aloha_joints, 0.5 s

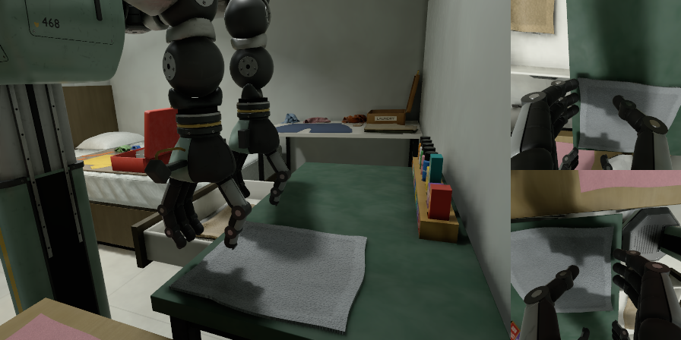R joints 94 28 -116 95 -65 1 -24, 526 -157 916, -1 0 -100, -100 0 1, 51, tips 0 -35 145, 23 34 147, 0 34 147, -23 34 147. L joints 91 9 -112 83 -68 4 -15, 527 14 919, -1 -1 -100, 100 1 -1, 51, tips 0 35 145, 23 -34 147, 0 -33 147, -23 -34 147. Torso joints 824. Base. Camera 774 -521 1121, -41 88 -25, 91 41 -5
[1.583, 0.149, -1.947, 1.452, -1.195, 0.063, -0.254, 0.40, 0.000, 0.035, 0.145, 0.023, -0.034, 0.147, 0.000, -0.033, 0.147, -0.023, -0.034, 0.147, 1.637, 0.493, -2.031, 1.664, -1.141, 0.023, -0.413, 0.40, 0.000, -0.035, 0.145, 0.023, 0.034, 0.147, 0.000, 0.034, 0.147, -0.023, 0.034, 0.147, 0.824, 0.000, 0.000, 0.000]

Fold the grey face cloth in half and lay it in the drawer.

[1.550, -0.036, -2.010, 1.010, -1.176, 0.215, -0.472, 0.41, 0.000, 0.035, 0.145, 0.023, -0.034, 0.147, 0.000, -0.034, 0.147, -0.023, -0.034, 0.147, 1.608, 0.409, -2.059, 1.333, -1.117, 0.140, -0.625, 0.41, 0.000, -0.036, 0.145, 0.023, 0.034, 0.147, 0.000, 0.034, 0.147, -0.023, 0.034, 0.147, 0.824, 0.000, 0.000, 0.000]
